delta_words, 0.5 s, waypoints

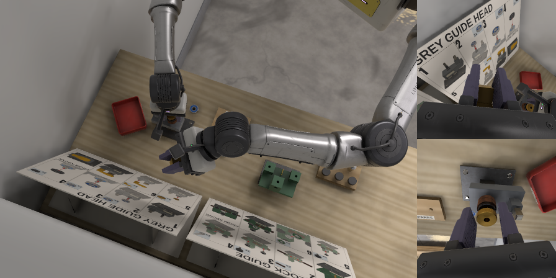R -114 1128 456, 0 100 0, -100 0 10, 35. L -93 916 249, -81 56 -21, -25 0 97, 22. Camera 1237, 0 95 32, 100 0 0

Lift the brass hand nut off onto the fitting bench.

R right 0 tipaway 0 close 35 L right 0 close 21
